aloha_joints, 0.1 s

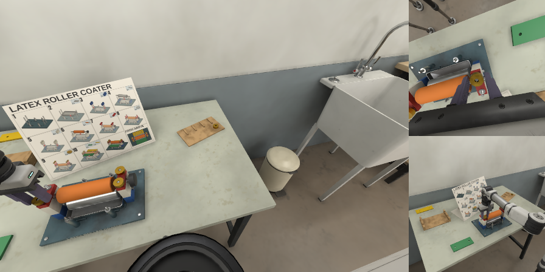R joints -102 102 86 103 77 92 4, 559 374 136, -1 0 -100, 9 100 0, 35. Torso joints 606. Base. Head -15 45. Camera 248 -21 579, 68 -19 -71, -26 -96 0
[-1.783, 1.788, 1.502, 1.802, 1.340, 1.597, 0.063, 0.32, 0.606, 0.000, 0.000, 0.000, -0.268, 0.788]

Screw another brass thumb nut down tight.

[-1.787, 1.830, 1.534, 1.806, 1.311, 1.554, -0.452, 0.32, 0.606, 0.000, 0.000, 0.000, -0.268, 0.788]
